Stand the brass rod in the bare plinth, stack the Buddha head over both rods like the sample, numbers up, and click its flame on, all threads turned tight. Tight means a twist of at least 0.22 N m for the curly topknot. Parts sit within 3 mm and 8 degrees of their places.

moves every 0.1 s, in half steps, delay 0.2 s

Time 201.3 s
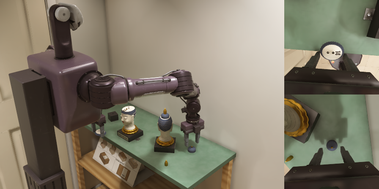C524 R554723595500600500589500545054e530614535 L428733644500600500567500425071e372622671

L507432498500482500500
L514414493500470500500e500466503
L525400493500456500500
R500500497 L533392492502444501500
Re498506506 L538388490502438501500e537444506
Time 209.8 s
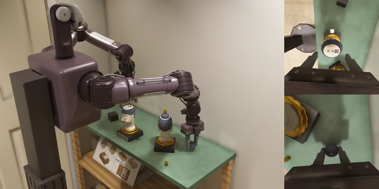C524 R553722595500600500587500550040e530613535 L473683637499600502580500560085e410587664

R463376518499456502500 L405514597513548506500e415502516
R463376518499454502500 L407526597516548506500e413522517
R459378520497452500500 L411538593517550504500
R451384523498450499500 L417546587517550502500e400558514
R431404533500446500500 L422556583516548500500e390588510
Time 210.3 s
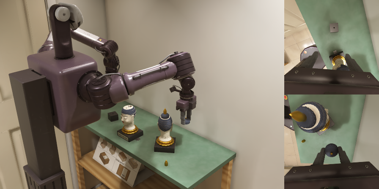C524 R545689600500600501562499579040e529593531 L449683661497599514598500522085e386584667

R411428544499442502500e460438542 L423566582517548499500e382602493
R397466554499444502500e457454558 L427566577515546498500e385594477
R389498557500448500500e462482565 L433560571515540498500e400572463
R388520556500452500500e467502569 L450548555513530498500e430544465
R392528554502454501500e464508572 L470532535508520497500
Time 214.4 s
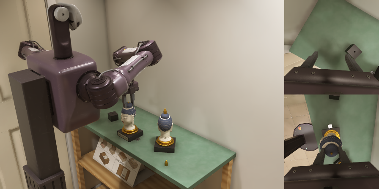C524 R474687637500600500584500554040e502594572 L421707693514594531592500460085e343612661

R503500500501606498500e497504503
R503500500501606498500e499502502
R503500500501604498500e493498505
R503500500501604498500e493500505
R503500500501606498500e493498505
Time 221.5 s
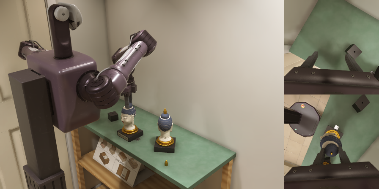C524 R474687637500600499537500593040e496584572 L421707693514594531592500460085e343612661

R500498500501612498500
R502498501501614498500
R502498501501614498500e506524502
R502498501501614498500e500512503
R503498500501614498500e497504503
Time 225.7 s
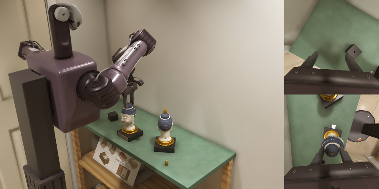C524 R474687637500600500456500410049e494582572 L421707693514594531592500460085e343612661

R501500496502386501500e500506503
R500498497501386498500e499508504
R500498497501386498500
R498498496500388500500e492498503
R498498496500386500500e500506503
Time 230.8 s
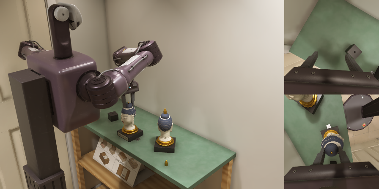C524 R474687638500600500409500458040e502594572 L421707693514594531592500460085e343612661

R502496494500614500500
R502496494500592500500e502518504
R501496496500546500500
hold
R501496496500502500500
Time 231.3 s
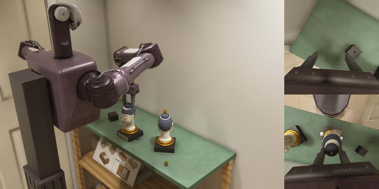C524 R474687638500600500416500555040e503597572 L421707693514594531592500460085e343612661

hold
hold
R500496494500500500510
R500496494500500500509
hold
hold
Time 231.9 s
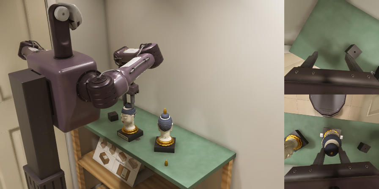C524 R474687638500600500420500560040e503597572 L421707693514594531592500460085e343612661

R500498497500478500500
R498500499500432500500
R498500499500398500500e482474506
R500498497500388500500
R500498494500386500500
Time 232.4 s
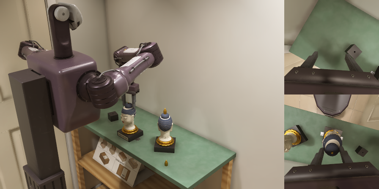C524 R474687637500600500408500540049e502596572 L421707693514594531592500460085e343612661

R500498494500386500500e478468504
R500498497500386500500
R500498497500388500500
R500498497500388500500
R500498497502386501500
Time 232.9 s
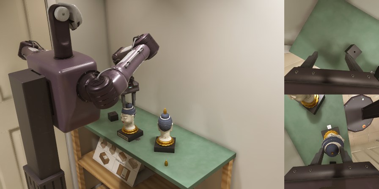C524 R474687637500600500422500437049e497586572 L421707693514594531592500460085e343612661

R501498496502386501500e493494502
R501498496500386500500e497504503
R500498497500386500500e496504505
R500498497503388500500e496502505
R500500497502388501500e497502503
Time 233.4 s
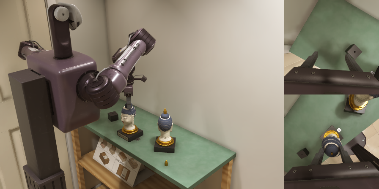C524 R474687637500600499519499402049e494582572 L421707693514594531592500460085e343612661

R500500497500386500500e496504505
R500498497500386500500e497506503
R500498497500386500500e500508503
R500498497500386500500e497502503
R500498497502388501500e495498503
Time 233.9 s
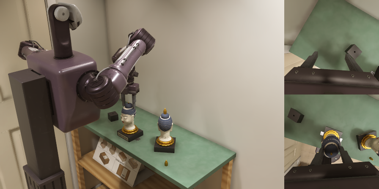C524 R474687637500600500596500470049e494582572 L421707693514594531592500460085e343612661

R498498496502388501500e496500502
R498498496500386500500e497504503
R500498497500386500500e497504503
R500500497500386500500e499508504
R501498496500386500500e497502503
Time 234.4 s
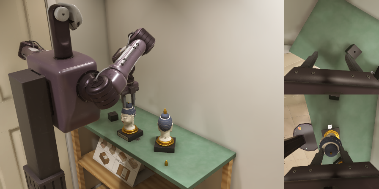C524 R474687637500600500571500571049e494582572 L421707693514594531592500460085e343612661

R500498497500386500500e490494502
R500498497500386500500
R498498496500388500500
R498498496500410500477
R501500496500452500500
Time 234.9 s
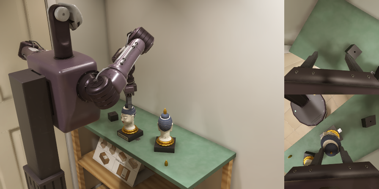C524 R474687637500600500470500595049e492580572 L421707693514594531592500460085e343612661

hold
hold
R500498497
hold
R500498497500522500500
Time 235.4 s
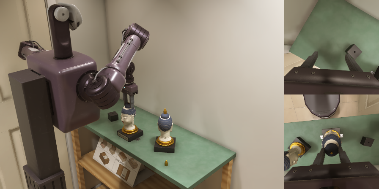C524 R474687637500600499433500575040e489577572 L421707693514594531592500460085e343612661

R500498497500568500500
R500498497500602500500
R500498497500612500500
R500498497500614500500
R498498499500614500500
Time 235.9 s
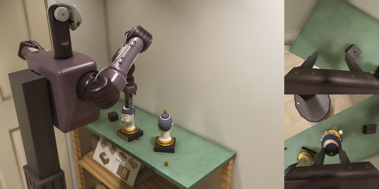C524 R474687637500600499472500596040e492580572 L421707693514594531592500460085e343612661

R500498500500614500500
R500498500500614500500
R500498500501614498500
R500498500501614498500
R502498501503614500500e509526502
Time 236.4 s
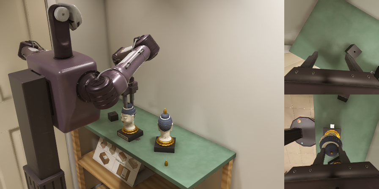C524 R474687637500600499572501569040e499589572 L421707693514594531592500460085e343612661

R502498501503614500500e503514503
R502498501501614498500e497504503
R503498503501614498500e495496503
R504498501501614498500e495498503
R504498501501614498500e495498503
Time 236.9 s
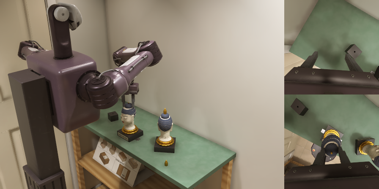C524 R474687637499600499595500469040e502594572 L421707693514594531592500460085e343612661

R504496501501614498500e496504505
R506496500500614497500e496504505
R506496500498614499500e493500505
R506496500498614499500e490494505
R506496500500614497500e492494503
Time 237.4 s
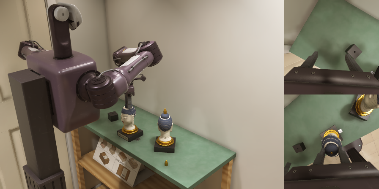C524 R474687637499600500517500401040e502595572 L421707693514594531592500460085e344612661

R505496497498614499500e493498505
R505496497498614499500e493500505
R505496497498614499500e497506503
R504496495500614500500e493498505
R504496495500614500500e495496503
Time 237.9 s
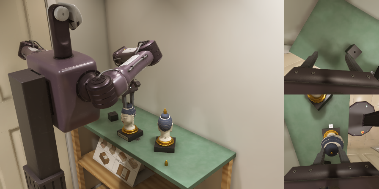C524 R474687637500600500421500439040e502594572 L421707693514594531592500460085e344612661

R504496495500614500500e496504505
R503496497500614500500
R501496496500592500500
R501496496500546500500
hold
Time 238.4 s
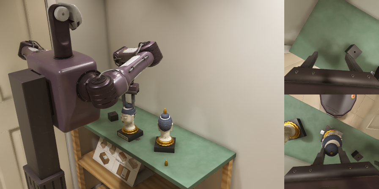C524 R474687637500600500409500542040e503596572 L421707693514594531592500460085e343612661

R501496496500502500500
hold
hold
R501496496500498500510
hold
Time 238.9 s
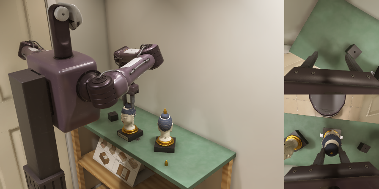C524 R474687637500600500420500560040e503598572 L421707693514594531592500460085e343612661

hold
hold
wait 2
R497500497500480500500e489492506
R498500499500438500500
R500498497500408500500
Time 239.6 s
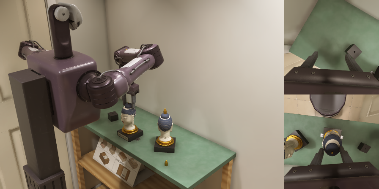C524 R475687637500600500420500560050e503598572 L421707693514594531592500460085e343612661

R498498496500398500500e485472502
R500498494500396500500
R501498496500398500500
R500498497502398501500e479470503
R500498497502396501500
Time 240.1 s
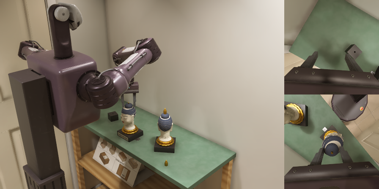C524 R474687637500600499401500484050e500591572 L421707693514594531592500460085e343612661

R500498497500398500500
R498498496500398500500
R498498496500396500500
R501498496503396500500e493494502
R500498497502398501500e500504503
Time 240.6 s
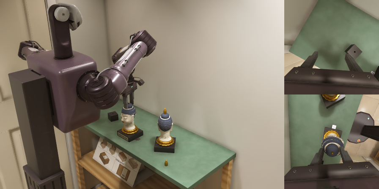C524 R474687637500600499459499409050e495583572 L421707693514594531592500460085e343612661

R500500497500398500500e497504503
R500500497500396500500e496504505
R500498497500396500500e496504505
R500498497500398500500e497502503
R500498497502398501500e497502503
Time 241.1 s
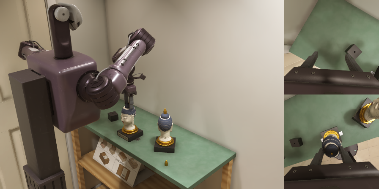C524 R474687637500600499554500416050e494582572 L421707693514594531592500460085e343612661

R500498497502396501500e499504502
R501498496501398498500e500508503
R501498496501418498500
R500498497500458500500
hold
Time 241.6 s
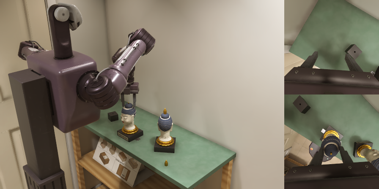C524 R474687637500600500600500498050e494582572 L421707693514594531592500460085e343612661

hold
R498500496500500500477
hold
hold
R501498496
hold
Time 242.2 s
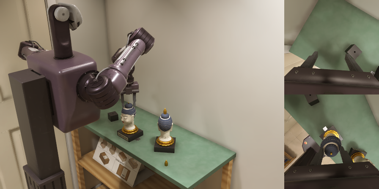C524 R474687637500600500599500517049e494581572 L421707693514594531592500460085e343612661

hold
R503498497500520500500
R503498497500562500500
R503498497500592500500
R503498497500602500500
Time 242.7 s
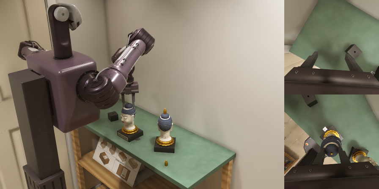C524 R474687637500600500600500504040e494582572 L421707693514594531592500460085e343612661

R503498497501602498500
R503498497501604498500
R501498498500604500500
R501498498500602500500
R501498498500594500500e502516504
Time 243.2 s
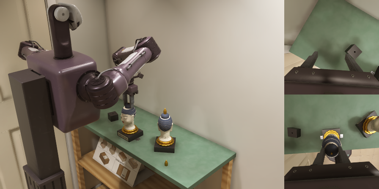C524 R474687637500600500560500420040e500590572 L421707693514594531592500460085e343612661

R501498498500578500500e493498505
R501498498500564500500
R501498498500560500500e493500505
R501498498500548500500
R501498498498524499500
